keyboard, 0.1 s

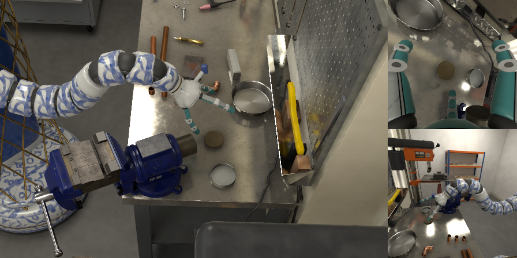R 118 1156 915, 73 68 -2, 2 -5 -100, 142, tips 0 -82 147, 71 41 147, -71 41 147. Camera 1286, 4 81 59, 100 -5 0

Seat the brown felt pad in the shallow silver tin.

> f4
